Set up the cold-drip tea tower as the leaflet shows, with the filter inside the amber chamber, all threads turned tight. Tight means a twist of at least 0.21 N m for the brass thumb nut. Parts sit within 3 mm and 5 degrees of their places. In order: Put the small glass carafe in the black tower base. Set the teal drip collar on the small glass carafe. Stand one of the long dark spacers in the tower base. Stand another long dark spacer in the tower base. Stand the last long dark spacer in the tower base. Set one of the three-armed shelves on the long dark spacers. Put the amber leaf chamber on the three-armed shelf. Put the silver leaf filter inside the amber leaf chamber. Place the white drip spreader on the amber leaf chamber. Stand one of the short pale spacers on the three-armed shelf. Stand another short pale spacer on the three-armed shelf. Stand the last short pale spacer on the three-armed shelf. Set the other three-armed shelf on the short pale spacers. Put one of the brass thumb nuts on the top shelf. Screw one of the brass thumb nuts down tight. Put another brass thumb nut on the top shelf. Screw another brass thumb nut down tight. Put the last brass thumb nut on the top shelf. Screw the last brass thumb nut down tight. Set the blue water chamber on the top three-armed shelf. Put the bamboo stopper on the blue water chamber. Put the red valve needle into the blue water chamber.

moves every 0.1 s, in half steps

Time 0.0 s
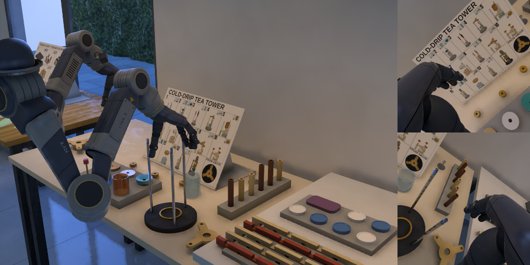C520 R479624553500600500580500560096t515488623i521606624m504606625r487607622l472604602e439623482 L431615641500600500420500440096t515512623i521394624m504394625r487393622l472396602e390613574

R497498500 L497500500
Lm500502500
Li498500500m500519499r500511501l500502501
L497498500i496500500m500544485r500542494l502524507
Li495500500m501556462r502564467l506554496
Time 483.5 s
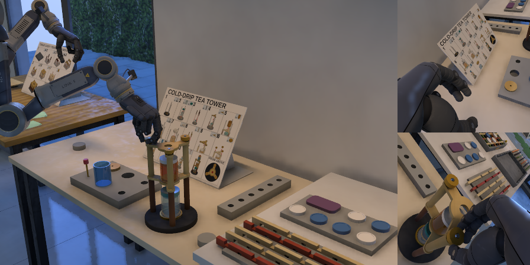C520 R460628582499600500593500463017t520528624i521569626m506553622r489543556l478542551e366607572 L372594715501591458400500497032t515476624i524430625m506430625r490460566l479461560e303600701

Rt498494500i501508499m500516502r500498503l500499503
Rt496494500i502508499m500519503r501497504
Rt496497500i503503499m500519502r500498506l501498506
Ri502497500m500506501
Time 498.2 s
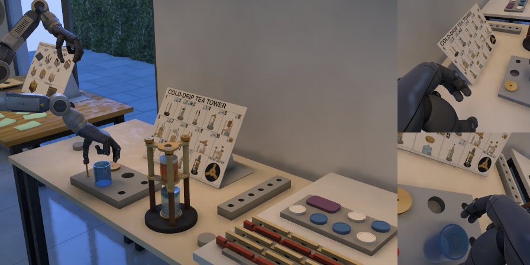C520 R414663626500600499598500522078t515500624i523593625m506593625r490540566l478540559e317601591 L372594715501591457400500497032t515476624i524430625m506430625r490460566l479461560e303600701

R500538497502500501500
R500528497
R498514499
R498504499e497498508
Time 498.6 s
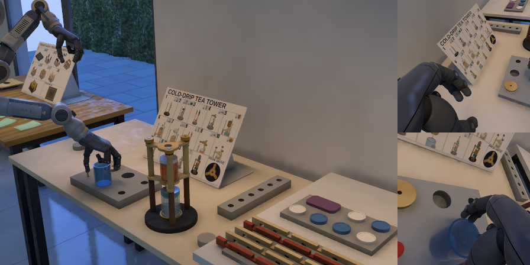C520 R414670626499600500598501522078t515500624i523593625m506593625r490540566l478540559e318602591 L372594715501591457400500497032t515476624i524430625m506430625r490460566l479461560e303600701

hold
hold
Rt500506500i500496500m500496500
Rt500514500i500488500m500488500
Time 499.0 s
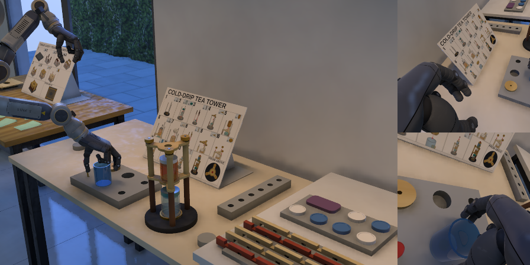C520 R414670626500600500598500522073t515503624i523591625m506591625r490540566l478540559e318602592 L372594715501591457400500497032t515476624i524430625m506430625r490460566l479461560e303600701

R498498499i500488500
Rt500512500i500488500m500488500
Rt500501500i501500500m500499500
R498500499t500504500i500499500m500499500r500500499
Rt501512499i500496500m500497499r500500497l501500498
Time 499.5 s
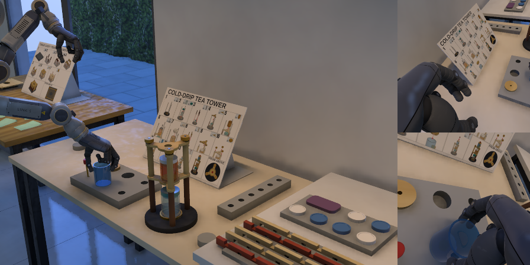C520 R414670626500600500598500522055t515512624i524582625m506582625r490540566l478540559e318602592 L372594715501590457400500497032t515476624i524430625m506430625r490460566l479461560e303600701

Rt501518498i499492499m500493498
Ri499491499r500500497l501500497
Rt501518497i499488499m500490498r500500497
Rl501500498
Rr500500497l500500498
Rt501519497l500500498
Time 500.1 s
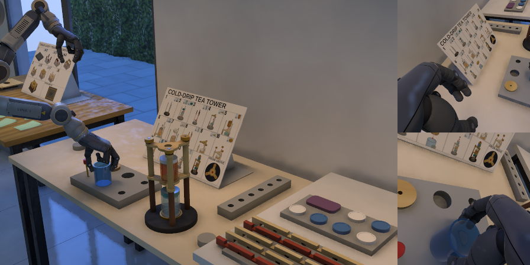C520 R414670626500600500598500522051t515515624i524581625m506580625r490540560l479540555e318602592 L372594715501590457400500497032t515476624i524430625m506430625r490460566l479461560e303600701

hold
Rr500501497l500501498
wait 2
Rr500501499l500501498
hold
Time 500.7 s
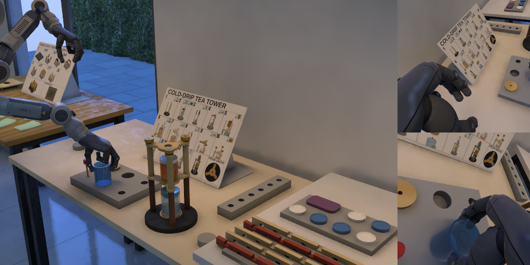C520 R414670626500600500598500522051t515515624i524581625m506580625r490541557l478541552e318602592 L372594715501591457400500497032t515476624i524430625m506430625r490460566l479461560e303600701

hold
R500472497r499501499
R500440497
R500414497
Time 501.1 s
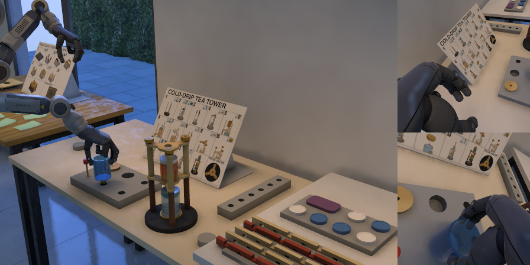C520 R414661626499600500598501522051t515514624i524580626m506580625r490542556l478542551e317601591 L372594715501590457400500497032t515476624i524430625m506430625r490460566l479461560e303600701

R500398497
R506392495500496500500
R514394488500494500500
R531402473500492500500e552524493
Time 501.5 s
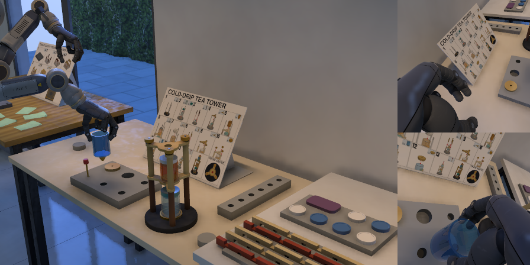C520 R416639624500600500597500525051t515514624i524580626m506580625r490542556l478542551e319602590 L372594715501590457400500497032t515476624i524430625m506430625r490460566l479461560e303600701

R548412460500492500500
R563426449500490500500
R571438442500490500500
R574444437500490500500
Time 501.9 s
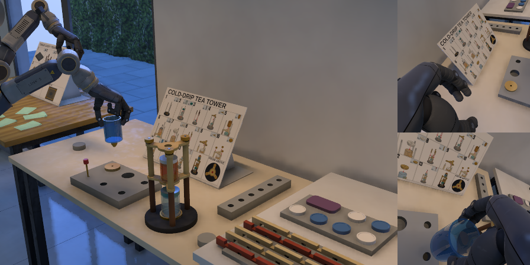C520 R430623613500600500595500532051t515514624i524580626m506580625r490542556l478542551e338608585 L372594715501590457400500497032t515476624i524430625m506430625r490460566l479461560e303600701

R574446437500488500500
R575446440500488500500
R575446440501490498500
R573444439501490498500
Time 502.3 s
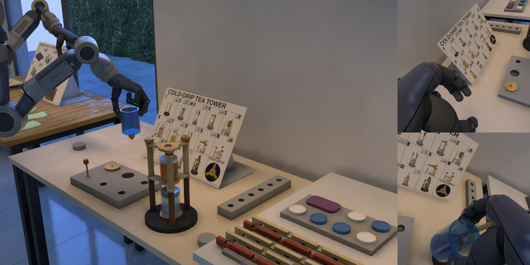C520 R447612600500600500592500540051t515514624i524580626m506580625r490542556l478542551e362608575 L372594715501591458400500497032t515476624i524430625m506430625r490460566l479461560e303600701

R573444439500490500500
R572446441500490500500e591458445
R572446441501490498500
R574450437501490498500
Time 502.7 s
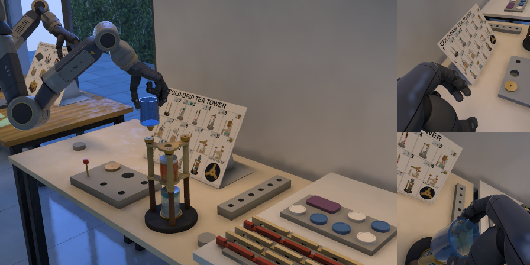C520 R464601587500600500588500547051t515514624i524580626m506580625r490542556l478542551e382600564 L372594715501591458400500497032t515476624i524430625m506430625r490460566l479461560e303600701

R572460441501490498500
R559494451500492497500
R543528464498494499500
R521542481
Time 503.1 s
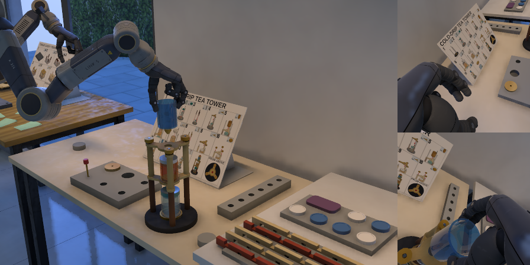C520 R476602577499600500585501552051t515514624i524580626m506580625r490542556l478542551e391592559 L372594715501591458400500497032t515476624i524430625m506430625r490460566l479461560e303600701

R505540493
R498524499
R497506500
hold
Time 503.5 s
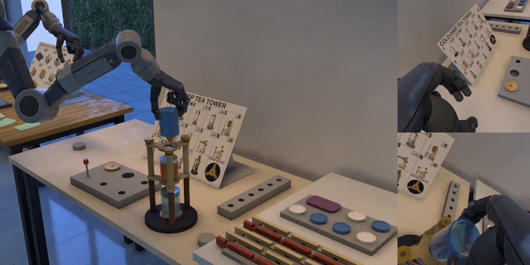C520 R477607577500600500585500552051t515514624i524580626m506580625r490542556l478542551e390594559 L372594715501591458400500497032t515476624i524430625m506430625r490460566l479461560e303600701

hold
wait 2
R494496501
Rt503519497m500492499r500501499
hold
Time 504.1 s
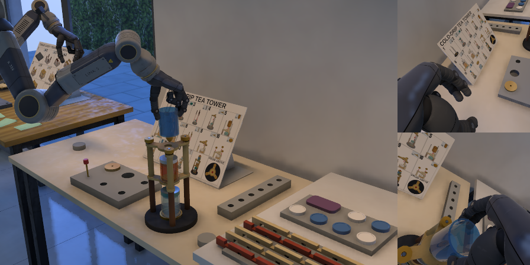C520 R476607577500600500585500552051t515514624i524580626m506580625r490542556l478542551e389594560 L372594715501591458400500497032t515476624i524430625m506430625r490460566l479461560e303600701

hold
R494498501
R492502501502498501500
R490506500502498504500
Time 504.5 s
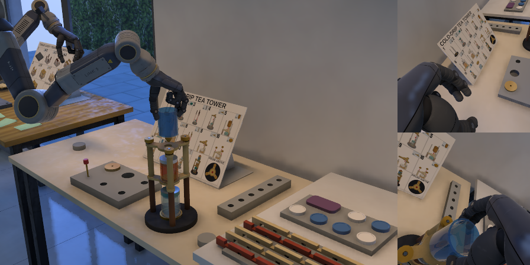C520 R476607577500600500585500553051t516514624i524580626m506580625r490543556l478542551e389594560 L372594715501591458400500497032t515476624i524430625m506430625r490460566l479461560e303600701

R493506500502500504500t500519497
R494506501
R496506502
R497506500
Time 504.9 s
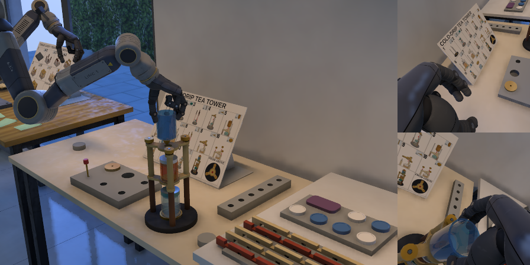C520 R475609577498600501585501553051t516514624i524580626m506580625r490543556l478542551e388595560 L372594715501591458400500497032t515476624i524430625m506430625r490460566l479461560e303600701

R497508500
R496508499
R496508499
R497508500
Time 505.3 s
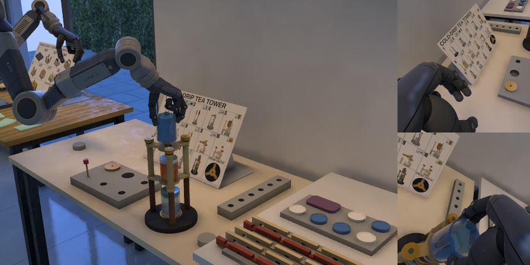C520 R475611577498600501585501553051t515514624i524580626m506580625r490543556l478542551e387595560 L372594715501591458400500497032t515476624i524430625m506430625r490460566l479461560e303600701

R497508500
R497506500
R497508500
R497508500
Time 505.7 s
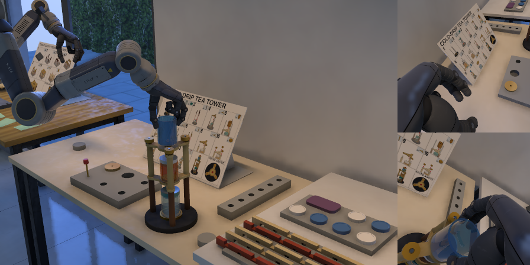C520 R475614578498600501585501553051t515514624i524580626m506580625r490543556l478542551e387596561 L372594715501591458400500497032t515476624i524430625m506430625r490460566l479461560e303600701

R496508499
R496506499
hold
hold
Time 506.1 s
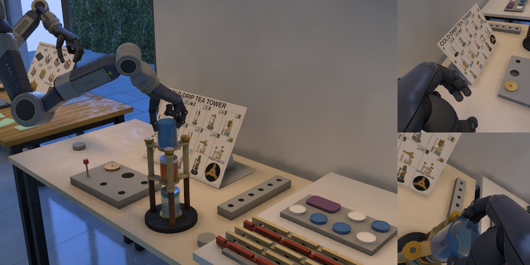C520 R475615578498600501585501553051t515514624i524580626m506580625r490543556l478542551e386597561 L372594715501591458400500497032t515476624i524430625m506430625r490460566l479461560e303600701

hold
Rt501510499i499495499m500496499
Rt500499500i500499500m500499500
Rt500498500i500502500m500501500
Rt500497500i500503500m500503500
Rt500497500i500504500m500504500
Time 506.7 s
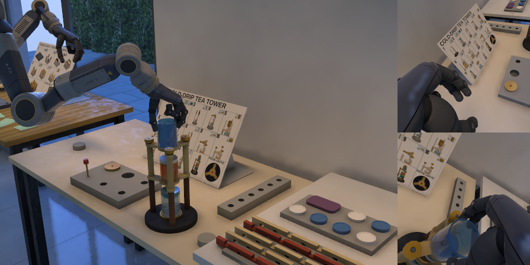C520 R475615577498600501585501553056t515512624i524583625m506583625r490543556l478542551e386597561 L372594715501591458400500497032t515476624i524430625m506430625r490460566l479461560e303600701

Rt500492500i500507500m500508500r500499502l500499501
Rt500489500i500510500m500512500r501497503l501497503
Rm501509500r500498506l501498505
Rm501504500r500499504
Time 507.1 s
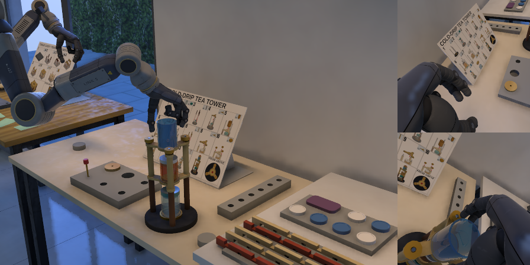C520 R475615578498600501585501553077t515501624i524593626m506594625r490540560l479539554e386596561 L372594715501591458400500497032t515476624i524430625m506430625r490460566l479461560e303600701

Rr500500503
Rr500500502l500501503
Rr500500502
R497484500r500500502l500500503
R496456502r500500502
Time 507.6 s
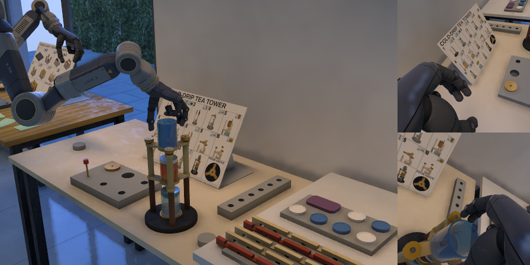C520 R475613578498600501585501553078t515500624i524594625m507593626r490540564l478540558e386596561 L372594715501591458400500497032t515476624i524430625m506430625r490460566l479461560e303600701

R486444517500498500500r500500502
R467454543500496500500r500500502e500500500
R453486562500494500500
R447526570500494500500
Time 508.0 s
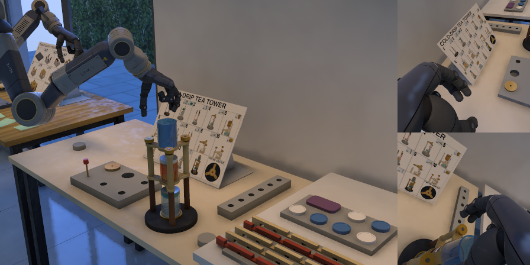C520 R468607587498600501583501555078t515500624i524594625m507593626r490540566l478539559e386597562 L372594715501591458400500497032t515476624i524430625m506430625r490460566l479461560e303600701

R446552572500492500500
R446562572501492498500
R444562571501492498500
R444562571500492500500
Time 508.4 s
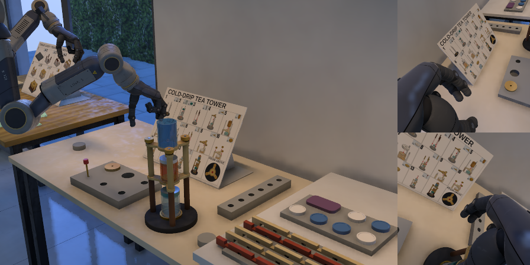C520 R456621603499600501580501560078t515500624i524594625m507593626r490540566l478539559e373605570 L372594715501591458400500497032t515476624i524430625m506430625r490460566l479461560e303600701

R447562570498492499500
R447562570498490499500
R447562570500490500500
R447562570500492500500
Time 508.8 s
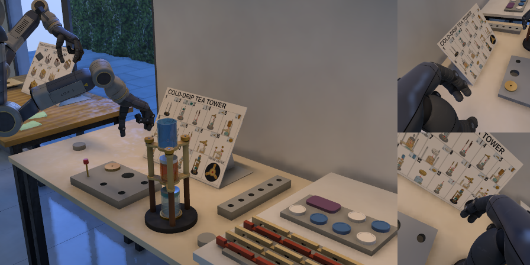C520 R445634619499600500576501565078t515500624i524594625m507593626r490540566l478539559e360608577 L372594715501591458400500497032t515476624i524430625m506430625r490460566l479461560e303600701

R447562570501492498500
R447562570501492498500
R446562569500492500500
R446562569500492500500
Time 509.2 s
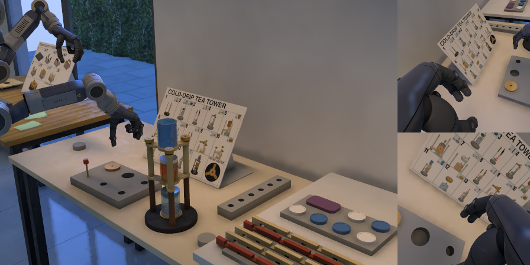C520 R434648635499600500571501570078t515500624i524594625m507593626r490540566l478539559e350609581 L372594715501591458400500497032t515476624i524430625m506430625r490460566l479461560e303600701

R447562570501492498500
R447562570501492498500
R448562569501492498500
R451562566501494498500
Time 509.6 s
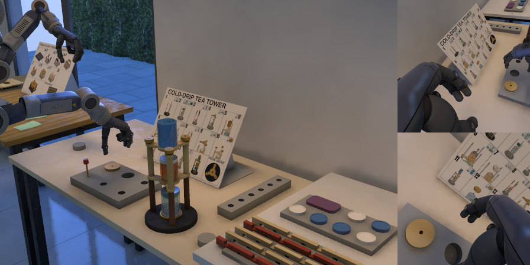C520 R422662650500600500567500574078t515500624i524594625m507593626r490540566l478539559e346609581 L372594715501591458400500497032t515476624i524430625m506430625r490460566l479461560e303600701

R459558554501496498500
R471554538
R482538522500498500500
R493516507
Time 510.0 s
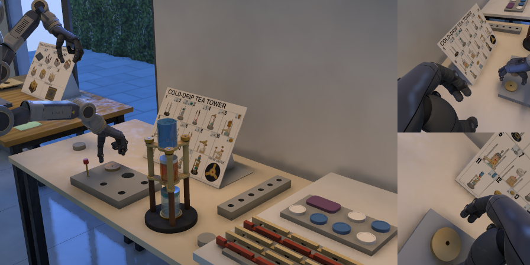C520 R417672658500600500566500576078t515500624i524594625m507593626r490540566l478539559e349609580 L372594715501591458400500497032t515476624i524430625m506430625r490460566l479461560e303600701

hold
hold
hold
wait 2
R502500497
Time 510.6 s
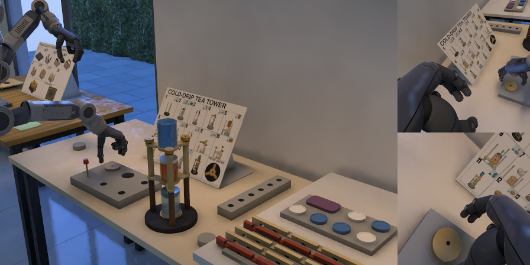C520 R417672658500600500566500575078t515500624i524594625m507593626r490540566l478539559e349609580 L372594715501591457400500497032t515476624i524430625m506430625r490460566l479461560e303600701

hold
hold
hold
R496514499
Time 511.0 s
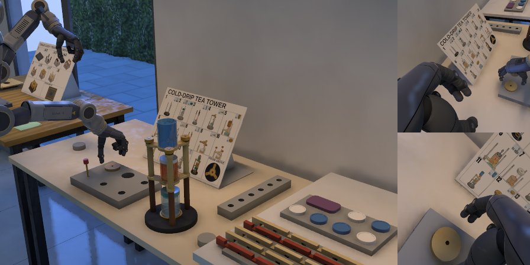C520 R417673657500600500566500575078t515500624i524594625m507593626r490540566l478539559e349609580 L372594715501591457400500497032t515476624i524430625m506430625r490460566l479461560e303600701

R493530500
R494534501
R497530500
R498526499
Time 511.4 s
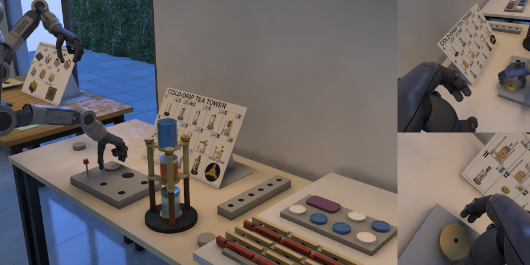C520 R417680658500600500566500575078t515500624i524594625m507593626r490540566l478539559e351609580 L372594715501591457400500497032t515476624i524430625m506430625r490460566l479461560e303600701

R498520499
R498510499
hold
hold
Rt500504500i500496500m500496500
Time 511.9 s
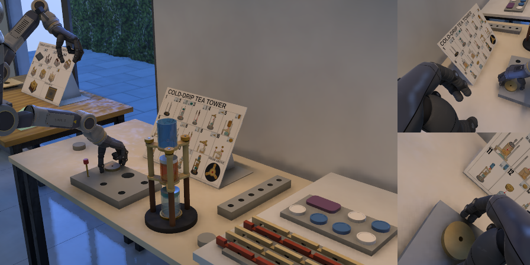C520 R417682658500600500566500575078t515500624i524594625m507593625r490540566l478539559e352609580 L372594715501591458400500497032t515476624i524430625m506430625r490460566l479461560e303600701

R498502499t500512500i500488500m500488500
Rt500512500
Rt500512500i500489500m500501500
Rt500511500i500488500
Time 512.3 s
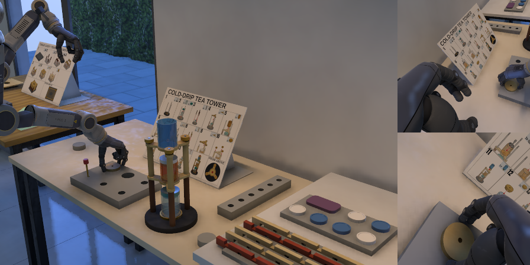C520 R417682658500600500566500575063t515509624i524583625m507591626r490540566l478539559e353609580 L372594715501590457400500497032t515476624i524430625m506430625r490460566l479461560e303600701

Rt500511500i500495500
Rt500499500i499495500
Rt500502500i499498500m500498500
Rt501507499i499495499m500495499r500500498l501500498
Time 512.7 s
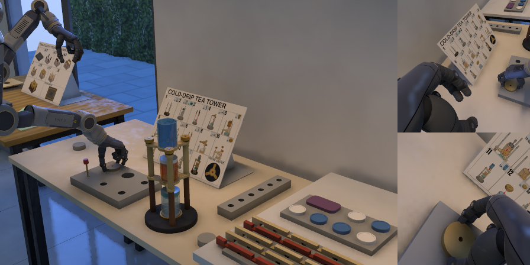C520 R417682658500600500566500575059t515512624i524579626m507593626r490540566l478539559e352609580 L372594715501591457400500497032t515476624i524430625m506430625r490460566l479461560e303600701

Rt501514499i499493499m500492499r500500497
Rl501500497
Rt501515498i499491499m500494500r500500497
Rt501515498i499489499m500496500r500500497l500500498
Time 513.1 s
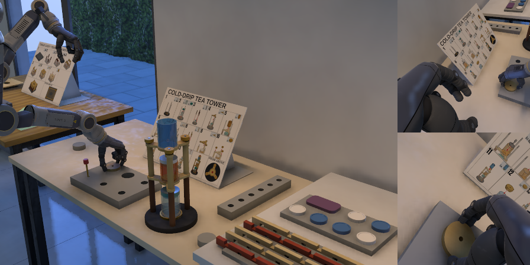C520 R416682658500600500566500575052t515514624i524579625m507585625r490540563l479539556e352609580 L372594715501591458400500497032t515476624i524430625m506430625r490460566l479461560e303600701

R500504497i499488499m500496500l500500498
Rr500500497l500500498
hold
Rr500501497l500501498
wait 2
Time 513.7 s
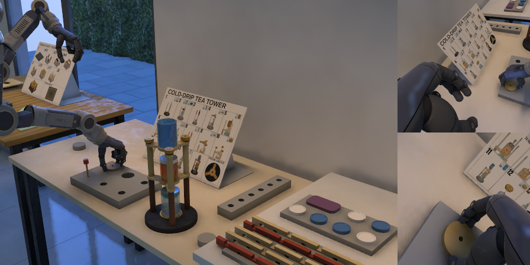C520 R416682658500600500566500575050t515515624i524579626m507582625r490541558l479541553e352609580 L372594715501591458400500497032t515476624i524430625m506430625r490460566l479461560e303600701

Rr499501498l500501498
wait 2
R501474496r500502499
R503442492
R510414483
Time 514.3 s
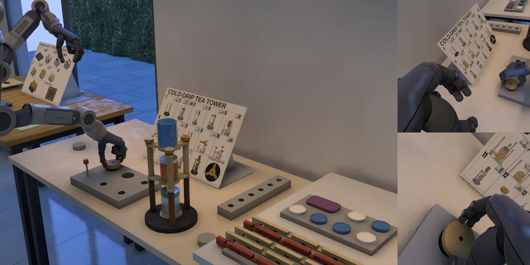C520 R417676657500600500566500575050t514515624i524579626m507582625r490543556l478541551e350609580 L372594715501590457400500497032t515476624i524430625m506430625r490460566l479461560e303600701

R518404468
R531406453
R540416440
R550424430
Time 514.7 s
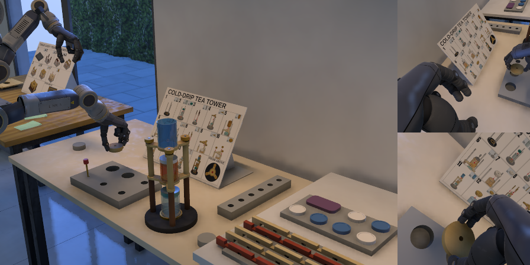C520 R423657648500600500566500575050t514515624i524579626m507582625r490543556l478541551e345609581 L372594715501590457400500497032t515476624i524430625m506430625r490460566l479461560e303600701

R552430427
R553432425t503514498i499487498
R552432427e548500485
R552432427
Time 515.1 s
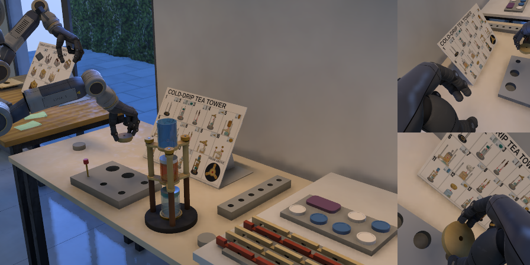C520 R435641633500600500565500576050t515515624i525579626m507582625r490543556l478541551e352609580 L372594715501590457400500497032t515476624i524430625m506430625r490460566l479461560e303600701

R552432424
R551430428
R552430427
R551432426
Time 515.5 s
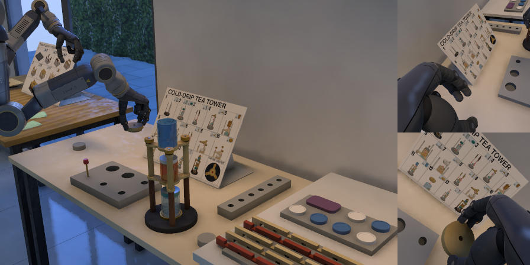C520 R447626616500600500566500576050t515515624i525579626m507582625r490543556l478541551e365607574 L372594715501591458400500497032t515476624i524430625m506430625r490460566l479461560e303600701

R551432426
R551432426500500500500
R551430428e570462454
R551432428
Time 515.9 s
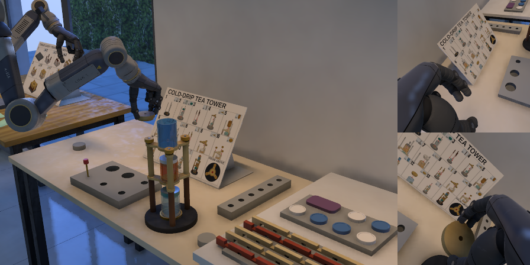C520 R458612600500600500565500576050t515515624i525579626m507582625r490543556l478541551e380601566 L372594715501591458400500497032t515476624i524430625m506430625r490460566l479461560e303600701

R551432426
R551434426
R549442427
R542478437
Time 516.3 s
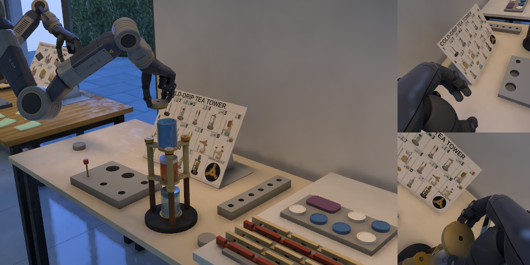C520 R470598584500600500565500576050t515515624i525579626m507582625r490543556l478541551e393590558 L372594715501591458400500497032t515476624i524430625m506430625r490460566l479461560e303600701

R533518450
R518540471
R505540489
R497526500
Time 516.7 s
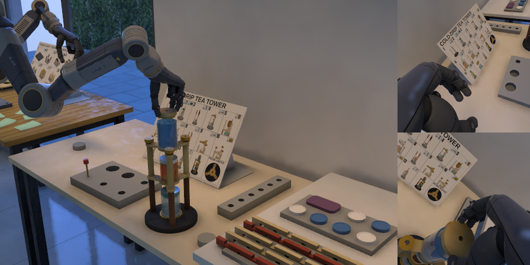C520 R475605577500600500565500576050t515515624i525579626m507582625r490543556l478541551e394589556 L372594715501591458400500497032t515476624i524430625m506430625r490460566l479461560e303600701

R496508502
hold
hold
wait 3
R496498502
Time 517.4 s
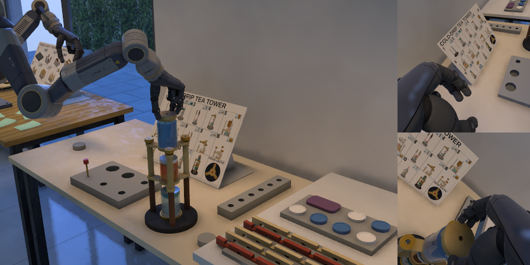C520 R475606577500600500565500576050t515515624i525579626m507582625r490543556l478541551e393590557 L372594715501591458400500497032t515476624i524430625m506430625r490460566l479461560e303600701

hold
hold
hold
R496500499501500498500
R494504498501500496500
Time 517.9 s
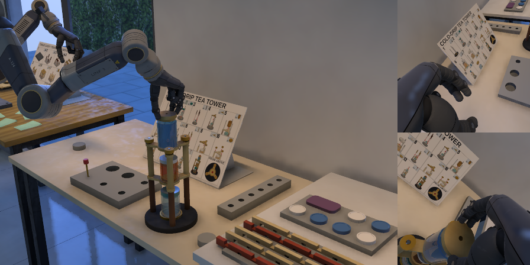C520 R475606577500600500565500576050t515515624i525579626m507582625r490543556l478541551e393590557 L372594715501591458400500497032t515476624i524430625m506430625r490460566l479461560e303600701

R494506498501500496500
R496508499
R498508499
R498510499
